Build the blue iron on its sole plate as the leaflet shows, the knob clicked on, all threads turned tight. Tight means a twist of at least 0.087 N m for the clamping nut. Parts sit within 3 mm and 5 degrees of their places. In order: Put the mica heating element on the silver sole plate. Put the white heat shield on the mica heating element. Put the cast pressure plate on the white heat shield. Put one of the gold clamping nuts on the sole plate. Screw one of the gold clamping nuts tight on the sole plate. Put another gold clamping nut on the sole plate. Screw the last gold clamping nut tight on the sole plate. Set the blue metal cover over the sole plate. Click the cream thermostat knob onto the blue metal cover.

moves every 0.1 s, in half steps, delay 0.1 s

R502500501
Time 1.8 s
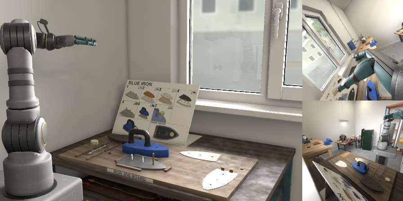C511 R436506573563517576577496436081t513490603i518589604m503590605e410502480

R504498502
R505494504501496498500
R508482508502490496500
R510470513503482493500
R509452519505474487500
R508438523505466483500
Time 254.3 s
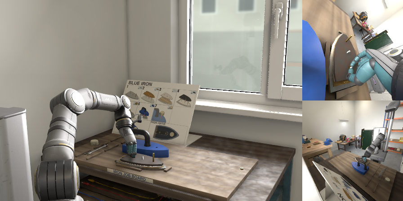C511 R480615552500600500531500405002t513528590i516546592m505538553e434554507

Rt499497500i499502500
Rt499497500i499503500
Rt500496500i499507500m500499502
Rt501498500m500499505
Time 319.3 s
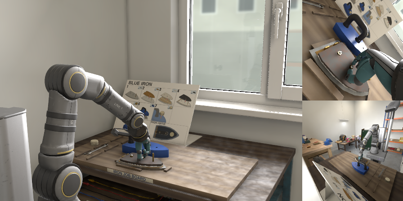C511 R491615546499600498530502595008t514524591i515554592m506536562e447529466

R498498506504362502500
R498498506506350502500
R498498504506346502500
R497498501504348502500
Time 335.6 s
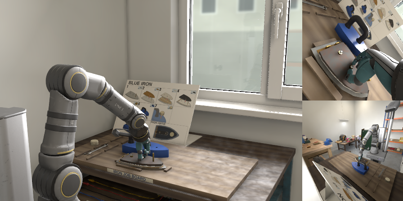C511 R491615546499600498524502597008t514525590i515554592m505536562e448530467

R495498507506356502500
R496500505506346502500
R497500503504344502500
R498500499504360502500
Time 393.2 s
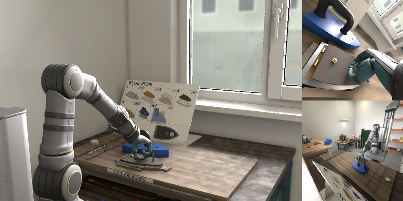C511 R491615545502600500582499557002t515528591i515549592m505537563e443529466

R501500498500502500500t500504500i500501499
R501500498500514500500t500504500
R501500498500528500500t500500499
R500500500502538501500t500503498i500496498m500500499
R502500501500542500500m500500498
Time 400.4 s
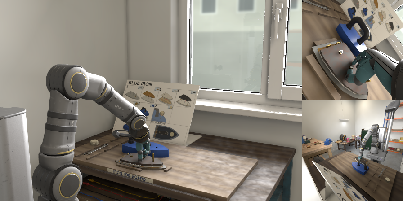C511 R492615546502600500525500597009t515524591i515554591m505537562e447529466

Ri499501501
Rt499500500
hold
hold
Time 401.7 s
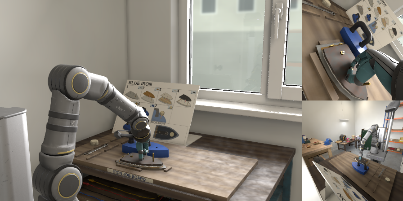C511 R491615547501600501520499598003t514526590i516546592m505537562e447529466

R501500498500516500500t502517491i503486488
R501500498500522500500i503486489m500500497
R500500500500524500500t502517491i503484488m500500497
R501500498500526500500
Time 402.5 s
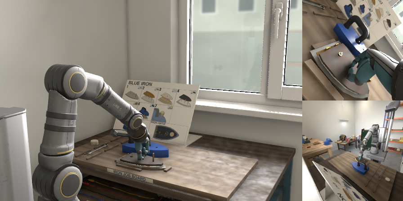C511 R491615547502600500539499592001t513528590i515546592m505537555e445529465

hold
R503500499500502500500
Rm500501498
hold
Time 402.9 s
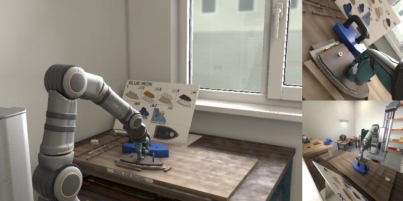C511 R491615547502600500540499592001t513528590i515546592m506537553e445529465

hold
hold
R503500499500506500500
R503500497500514500500
R503500497500520500500
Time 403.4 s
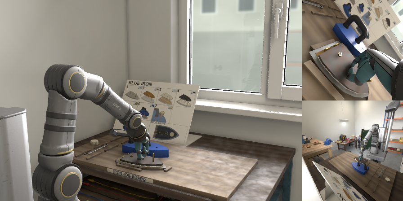C511 R491615547502600500541499591002t513528590i515546592m506538552e445529465

R503500497500522500500
hold
hold
hold
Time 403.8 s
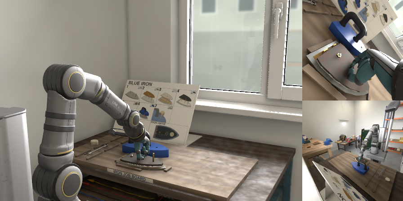C511 R491615546502600500550499587001t512528590i515546592m506538552e444529465

hold
R503500499500502500500
hold
hold
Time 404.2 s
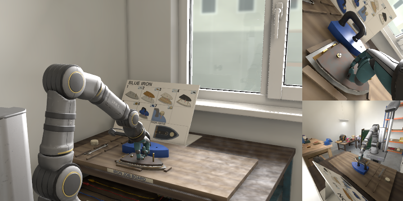C511 R491615547502600500551499586001t512528590i515546592m506538552e444529465

hold
hold
R503500497500514500500
R503500497500524500500
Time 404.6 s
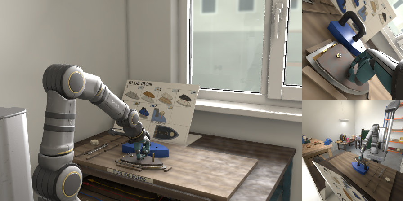C511 R491615547502600500551499586001t512528590i515546592m506538552e444529465

R503500497500526500500t506517490i504484488
hold
hold
hold
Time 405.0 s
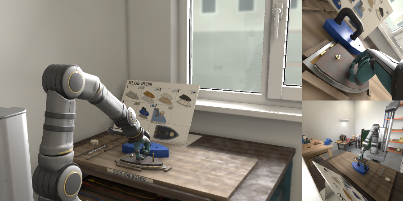C511 R491615546502600500560499580001t512528590i516546592m506538552e444529465

hold
hold
hold
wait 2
Rt504509496i502491495
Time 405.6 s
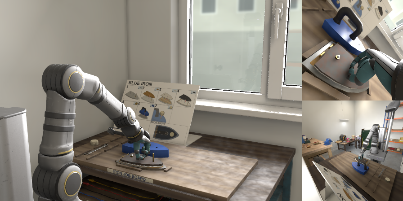C511 R491615546502600500561499579001t512528590i516546592m506538552e444529465

Rt500499500i500499500
Ri499501500
Rt499498500i498502500
Rt499497500i499503500
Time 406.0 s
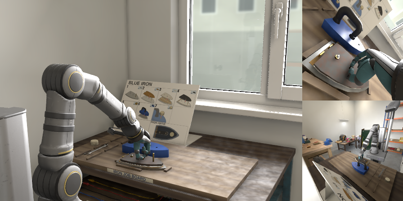C511 R491615546502600500561499579003t512527590i516547592m506538552e444529465

Rt499496500i499503500
Rt500496500i498508499m500499504
Rt502499500i499508499m500499505
Ri499504500m500500505
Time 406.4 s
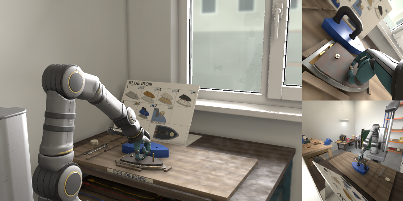C511 R491615546502600500561499579010t512524590i515554591m506537555e444529465

Rm500500505
Ri500499500m500500505
Ri500499500m500499504
Rt501500501
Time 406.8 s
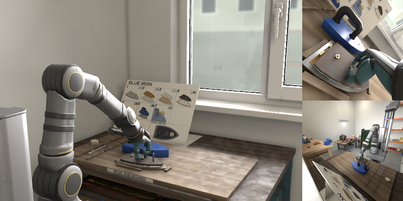C511 R491615546502600500561499579009t514524590i514555592m506537562e444529465

hold
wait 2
R500486500
R500472500
R500452500
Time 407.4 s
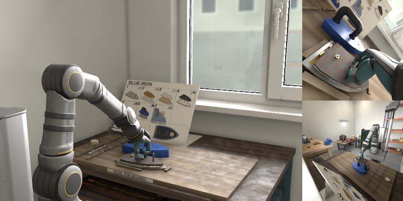C511 R491614546502600500561499579009t515524591i514555592m506536562e443529464

R502442501
R502440501
R502446501
R502464501
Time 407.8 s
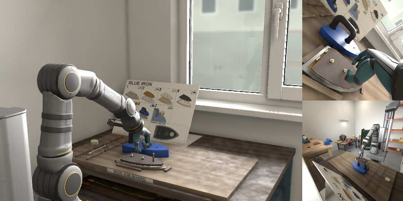C511 R491605546502600500561499579009t515524591i514555592m506536562e442528461

R500478500
hold
hold
hold
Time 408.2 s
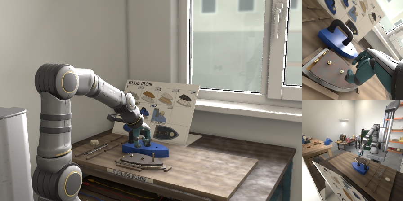C511 R491603546502600500561499579009t515524591i514555592m506536562e441528460

R502500501
hold
Rt500498503i500503505m499500504
Rt500489511i500514512m499504519
Rt499476513i501526512m498523536
Rt499471509i503526507m498544537
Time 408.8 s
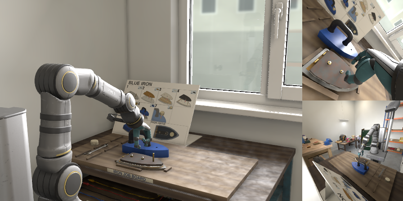C511 R491603546502600500561499579029t515513601i514570604m504541583e441528460

Rt499476502i504519500m499544522
Rt499487499m500532507
Ri501503499m501516500
hold
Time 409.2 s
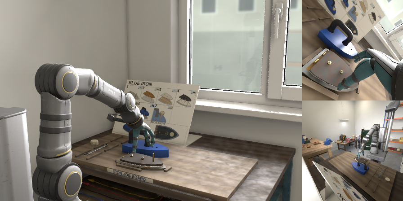C511 R491603546502600500561499579081t513490604i518586605m503587606e441528460

hold
Rm500501500
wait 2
R501478503t500510501i500494501m500494500
R501452507502498501500t500515501i500488501m500489500
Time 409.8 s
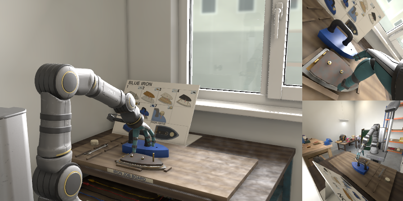C511 R491602546502600500561499579081t513492604i518586605m504588605e441528460

R499416523505496498500t500514501m500488500
R498394545508494497500t499512500i500494499m500488500
R494386580511492494500t499505500i500493499m500489500
R491398613514488493500t500504500i500498500m500495500
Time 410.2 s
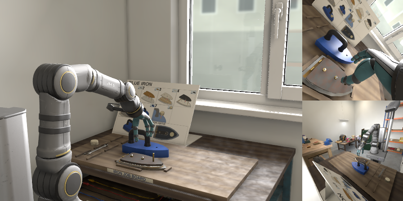C511 R491589552503600503559496581053t512508605i517574606m504573605e441528459

R488426636517486490500t500502500i500497500m500496500
R488460642517486490500t500503500m500499500
R491496620517488492500t501515498i500490499m500495499
R493520593t500501500i500498500m500499500
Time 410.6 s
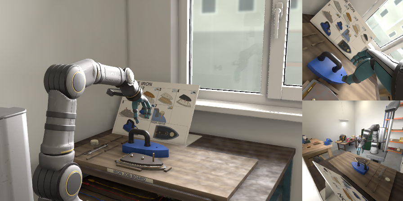C511 R489580572507599511553486584043t513513604i517569606m504569605e445530471

R496524555508494497500t500497500i500499500
Ri500502500
hold
hold
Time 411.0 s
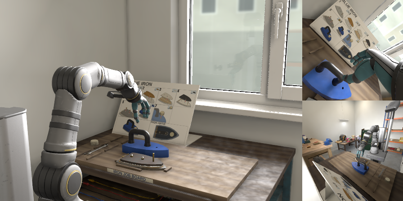C511 R489583579509599515551483585045t513511604i517568605m504568605e447532475

hold
R502500501
R502502501
R502516501
R503534503
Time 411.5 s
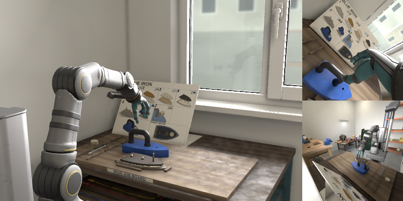C511 R489583579509599515550483585046t513510604i517568605m504569605e447532476

R503554503
R505568504
R505570504
R504564506
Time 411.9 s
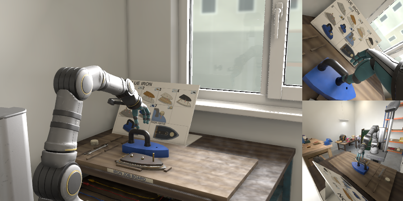C511 R489592580509599515551483585046t513510604i517568605m504569605e447533478

R503544503
hold
R502510501
hold
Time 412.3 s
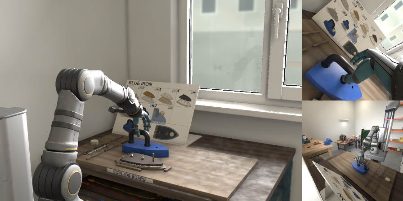C511 R489598580509599515550483585046t513510604i517568605m504569605e448533480

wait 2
Rt500504500i500497500m500497500
Rt500506500i500495500m500495500
Ri500495500m500495500
Rt500505500i500495500m500495500
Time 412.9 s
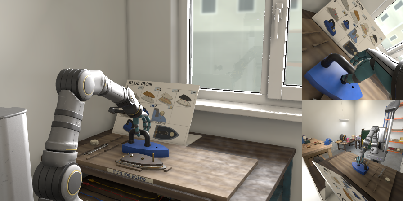C511 R489598580509599515550483585038t513514605i517565605m504565605e448533480

Rt500504500i500495500m500495500
Rt500504500i500495500m500495500
Rt500504500i500495500m500495500
Rt500504500i500495500m500495500
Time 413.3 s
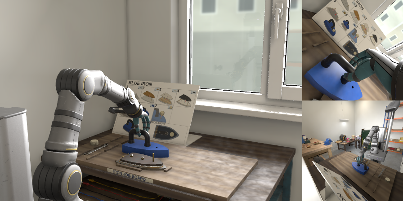C511 R489598580509599515550483585028t513519605i517559605m504559605e448533480

Rt500504500i500495500m500495500
Rt500504500i500495500m500495500
Rt499500500i500499500
Rt501514496i500491497m500496498
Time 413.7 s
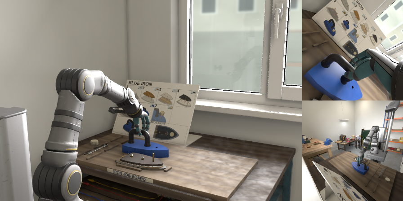C511 R489598580509599515550483585018t513523604i518553605m504554605e448533480

Rt503529489i499482493m500491496
Rt505538480i499476488m500487493
Rt505536481
Rt505537481i499475488m500486494
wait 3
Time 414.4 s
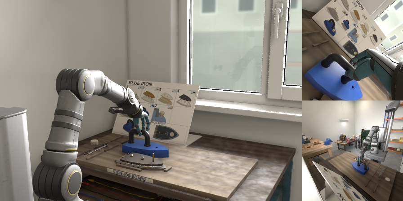C511 R489598580509599515550483585016t513524604i519553605m503553605e448533480

R501478498
R500454496
R499418487
R498392475
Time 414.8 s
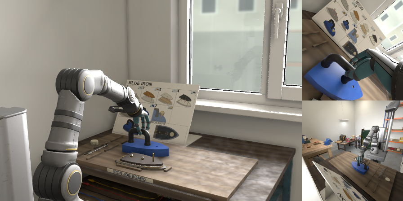C511 R489594580509599515550483585017t513524604i519552605m503553605e447533478

R497378451
R493376423500502500500
R489400393
R487432371
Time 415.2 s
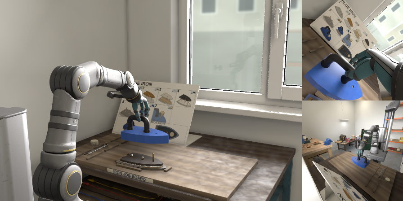C511 R489577573509598515551483584017t513524604i519552605m503553605e444529467

R486484368
R490528381
R492556412
R495564446
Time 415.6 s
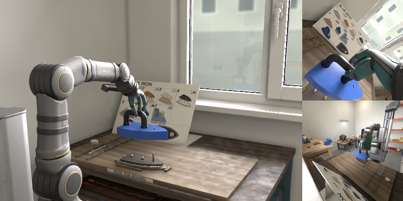C511 R487574554509598515551482584017t513524604i519552605m503553605e437528452

R499548471
hold
hold
R501504498
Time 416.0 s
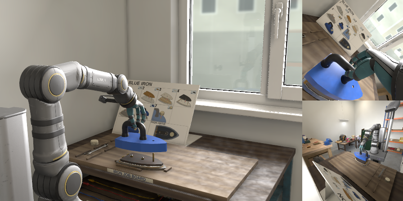C511 R486581549509598515551483584017t513524604i519552605m503553605e436528449

hold
hold
R504514502499502502500
R507530503498504506500
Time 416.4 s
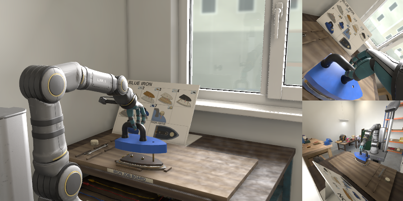C511 R486582548509598515551483584017t513524604i519552605m503553605e436528449

R507544503
R506548502
R502536501
hold
